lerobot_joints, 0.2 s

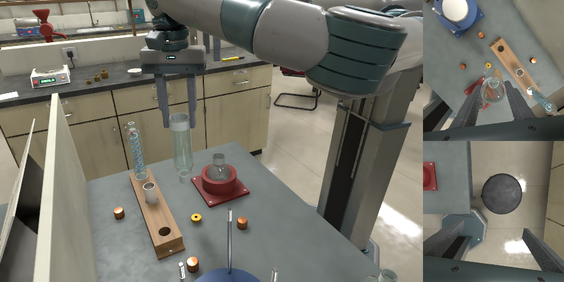R joints -20 134 26 132 123 -63 52, 419 -311 1137, 0 0 -100, 0 -100 0, 128. L joints 97 34 -83 92 -84 101 -51, 642 181 1104, 0 0 -100, 93 -35 0, 49. Torso joints 734. Base. Camera 727 760 1381, -23 -84 -50, -96 28 -3
{"right_j1.pos": -19.5, "right_j2.pos": 134.2, "right_j3.pos": 25.6, "right_j4.pos": 131.8, "right_j5.pos": 122.7, "right_j6.pos": -63.5, "right_j7.pos": 51.6, "right_grip.pos": 100, "left_j1.pos": 96.7, "left_j2.pos": 33.7, "left_j3.pos": -82.5, "left_j4.pos": 92.4, "left_j5.pos": -84.2, "left_j6.pos": 100.6, "left_j7.pos": -51.2, "left_grip.pos": 38, "t1.pos": 734.4, "forward.pos": 0.0, "left.pos": 0.0, "turn_left.pos": 0.0}

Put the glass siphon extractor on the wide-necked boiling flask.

{"right_j1.pos": -19.5, "right_j2.pos": 134.2, "right_j3.pos": 25.6, "right_j4.pos": 131.8, "right_j5.pos": 122.7, "right_j6.pos": -63.5, "right_j7.pos": 51.6, "right_grip.pos": 100, "left_j1.pos": 98.7, "left_j2.pos": 32.1, "left_j3.pos": -81.5, "left_j4.pos": 99.7, "left_j5.pos": -80.2, "left_j6.pos": 101.3, "left_j7.pos": -41.6, "left_grip.pos": 29, "t1.pos": 734.3, "forward.pos": 0.0, "left.pos": 0.0, "turn_left.pos": 0.0}
